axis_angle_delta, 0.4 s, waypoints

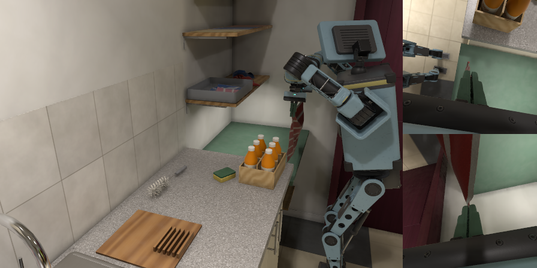R 329 -300 1134, 1 -50 -86, 100 3 0, 1. L 331 73 1134, 0 33 -95, 100 -1 0, 2. Base. Camera 96 1740 1659, 39 -85 -36, -91 -41 -2

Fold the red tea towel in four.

right position: 0.0 0.0 -0.3; rotation: 0.00 0.00 -1.00 1.0; gripper: 0.1
left position: 0.0 0.1 0.0; rotation: 0.67 -0.16 0.72 1.2; gripper: 0.0
base: 0.0 0.0 0.0
